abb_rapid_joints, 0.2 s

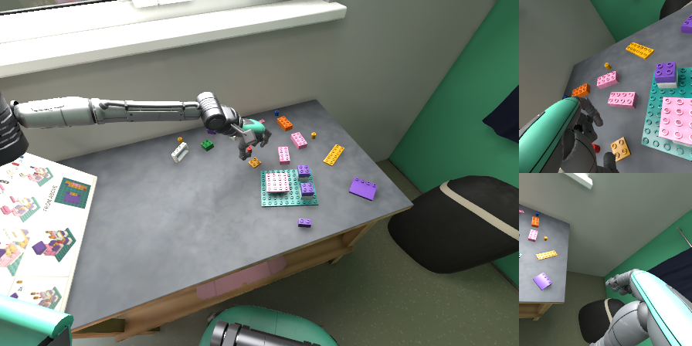R joints 65 110 -19 130 103 -76 32, 396 -339 377, 0 0 -100, 100 0 0, 96, tips 15 -12 123, 21 106 124, 4 106 125, -13 107 122, -28 104 102. L joints 102 48 -111 96 72 -34 26, 590 137 57, -1 0 -100, -83 55 1, 26, tips 16 -18 106, 16 -75 107, 7 -43 75, -10 -40 66, -21 -39 60. Torso joints 172. Base. Head 12 40. Camera 175 18 507, 59 16 -79, 20 -98 -5
T_ROB_R: MoveAbsJ [64.7,110.0,-19.1,129.6,103.3,-75.6,32.1], vmax, fine, tool0;
T_ROB_R: g_MoveTo 96.0;
T_ROB_R: Set_thumb [15.0,-12.0,123.1];
T_ROB_R: Set_index [21.1,105.6,124.2];
T_ROB_R: Set_middle [4.0,106.3,125.3];
T_ROB_R: Set_ring [-12.5,106.7,121.6];
T_ROB_R: Set_little [-28.1,104.4,102.2];
T_ROB_L: MoveAbsJ [102.4,47.6,-110.9,96.0,71.6,-34.4,26.0], vmax, fine, tool0;
T_ROB_L: g_MoveTo 25.7;
T_ROB_L: Set_thumb [16.0,-18.4,106.2];
T_ROB_L: Set_index [16.4,-75.0,107.4];
T_ROB_L: Set_middle [6.6,-43.2,74.6];
T_ROB_L: Set_ring [-9.8,-40.0,66.0];
T_ROB_L: Set_little [-21.4,-38.8,59.8];
Set_torso [172.1];
Set_base [0.0,0.0,0.0];
Set_head [12.0,39.9];

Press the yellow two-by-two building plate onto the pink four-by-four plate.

T_ROB_L: MoveAbsJ [101.0,47.9,-111.2,93.7,76.3,-32.1,17.8], vmax, fine, tool0;
T_ROB_L: g_MoveTo 25.8;
T_ROB_L: Set_thumb [15.8,-17.6,106.2];
T_ROB_L: Set_index [16.3,-75.4,107.1];
T_ROB_L: Set_middle [6.6,-43.2,74.8];
T_ROB_L: Set_ring [-10.5,-39.9,65.7];
T_ROB_L: Set_little [-21.6,-38.8,59.5];
